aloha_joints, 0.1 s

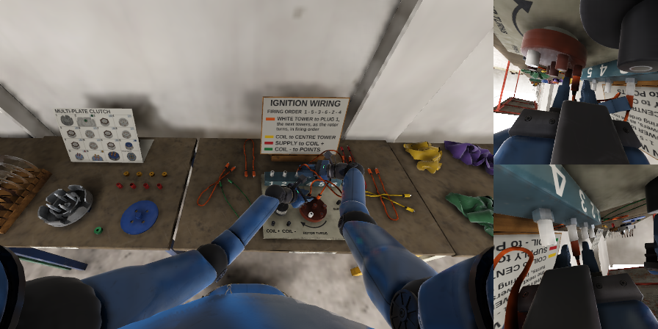R joints 25 34 44 63 -86 79, 645 -264 112, 36 82 -45, -92 40 1, 25. L joints -41 23 66 33 -43 137, 515 -273 95, 29 -75 -59, 93 36 0, 25. Torso joints 757. Base. Head 0 52. Camera 105 0 850, 62 0 -79, 0 -100 0
[-0.716, 0.393, 1.146, 0.583, -0.747, 2.393, 0.27, 0.445, 0.599, 0.762, 1.107, -1.505, 1.373, 0.27, 0.757, 0.000, 0.000, 0.000, 0.001, 0.908]

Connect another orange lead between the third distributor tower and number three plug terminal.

[-0.694, 0.303, 1.350, 0.541, -0.849, 2.444, 0.27, 0.490, 0.576, 0.852, 1.099, -1.574, 1.412, 0.27, 0.757, 0.000, 0.000, 0.000, 0.002, 0.908]
